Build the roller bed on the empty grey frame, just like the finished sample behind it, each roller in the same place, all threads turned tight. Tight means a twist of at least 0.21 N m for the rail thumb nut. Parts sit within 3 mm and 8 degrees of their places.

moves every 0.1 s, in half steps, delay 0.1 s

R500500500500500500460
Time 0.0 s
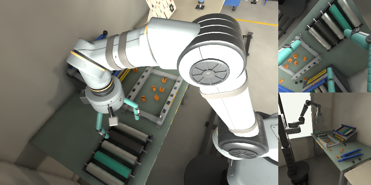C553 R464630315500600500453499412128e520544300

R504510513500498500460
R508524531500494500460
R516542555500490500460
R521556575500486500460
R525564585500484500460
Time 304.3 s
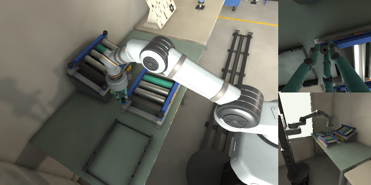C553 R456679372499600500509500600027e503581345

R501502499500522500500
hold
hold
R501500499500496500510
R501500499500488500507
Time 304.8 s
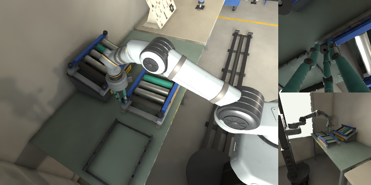C553 R456679372499600500528500596027e503582345

R501500499500452500500
R500498500500412500500
R500498503500396500500
R499500501500394500500
R500500500500394500500
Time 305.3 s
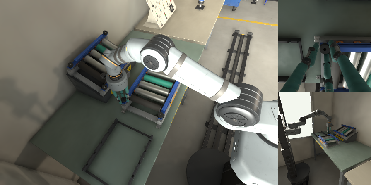C553 R456679372500600500463500593034e503580346

R500500500500394500500
R500500500500394500500
R499500501500394500500
R499500501499394499500
R500500500499394499500
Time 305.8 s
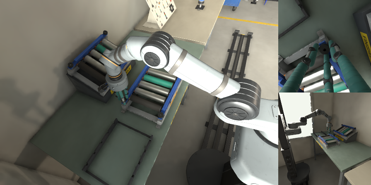C553 R456679372500600501402500518034e503579348

R500500500500394500500
R500500500500394500500
R501500499499394499500
R500500500499394499500
R500500500500396500500
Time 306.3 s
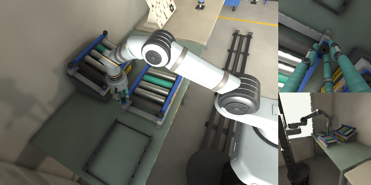C553 R456679372500600500433500426034e504579350

R500500500500394500500
R500500500499394499500
R500500500499394499500
R500500500500394500500
R500500500500394500500
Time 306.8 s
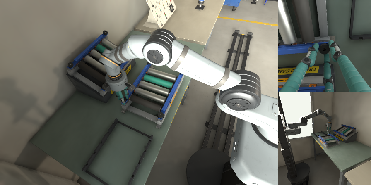C553 R456679372500600500527500404034e505579351

R500500500499392499500
R500500500499392499500
R500500500500394500500
R501500501500394500500
R500500500500392500500
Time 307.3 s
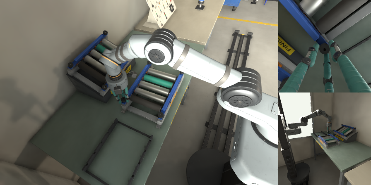C553 R456679372500600500596500472034e506580353

R500500500500402500486
R500500500500440500500
R500500500500490500500
R500500500500546500500
R500500500500590500500
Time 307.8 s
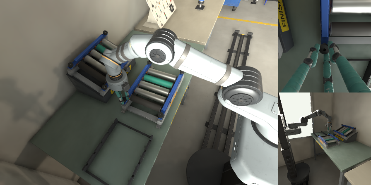C553 R456679372500600500598500521028e507580353

R500500500500606500492
R500500500500610500500
R500500500500610500500
R500500500500610500500
R500500500500610500500
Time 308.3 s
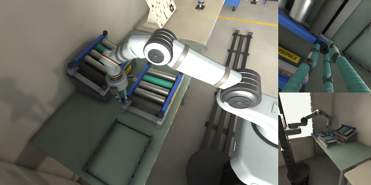C553 R456679372500600500570500428027e506580352

R500500500501610501500
R500500500501610501500
R500500500500610500500
R500500500500610500500
R500500500501610501500
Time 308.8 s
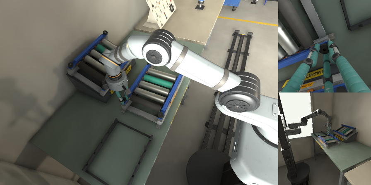C553 R456679372500600500473500404027e505579351

R500500500501610501500
R500500500500610500500
R501500499500610500500
R501500499501610501500
R501500499500610500500
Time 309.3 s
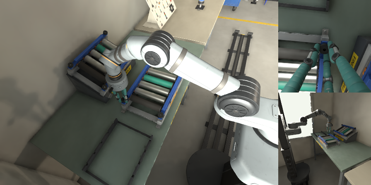C553 R456679372500600500403500475027e504579349

R501500499500610500500
R501500499501608501500
R501500499500610500500
R500500497500610500500
R500500497500610500500
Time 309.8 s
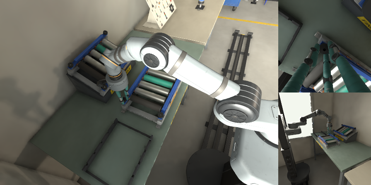C553 R456679372500600500429500571027e503580347

R500500497500610500500
R500500497500610500500
R499500499500610500500
R499500499500602500500
R499500499500564500500
